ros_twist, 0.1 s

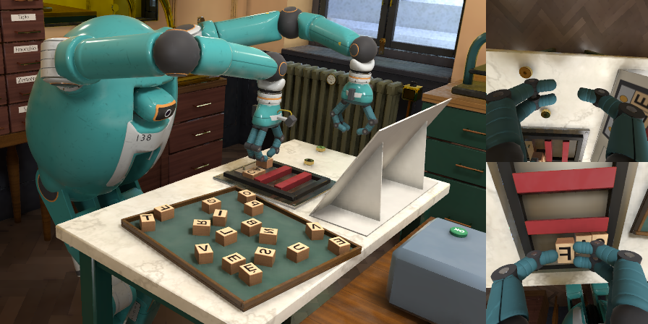R 460 56 51, 1 -1 -100, -13 -99 1, 20, tips 0 -21 130, 12 16 131, -12 16 130. L 581 340 80, 0 0 -100, 99 -13 -1, 28, tips 0 23 130, 12 -22 131, -12 -22 131. Base. Camera 1077 -1113 523, -47 81 -34, 85 52 6

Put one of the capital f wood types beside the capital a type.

right_twist: {linear: {x: 0.002, y: -0.003, z: -0.026}, angular: {x: 0.00, y: 0.00, z: 0.00}}
right_gripper: {position: 0.005}
right_thumb: {thumb_x: 0.000, thumb_y: 0.000, thumb_z: 0.000}
right_index: {index_x: 0.000, index_y: 0.000, index_z: 0.000}
right_middle: {middle_x: 0.000, middle_y: 0.000, middle_z: 0.000}
left_twist: {linear: {x: 0.000, y: 0.000, z: 0.000}, angular: {x: 0.00, y: 0.00, z: 0.00}}
left_gripper: {position: 0.028}
left_thumb: {thumb_x: 0.000, thumb_y: 0.000, thumb_z: 0.000}
left_index: {index_x: 0.000, index_y: 0.000, index_z: 0.000}
left_middle: {middle_x: 0.000, middle_y: 0.000, middle_z: 0.000}
cmd_vel: {linear: {x: 0.000, y: 0.000}, angular: {z: 0.00}}
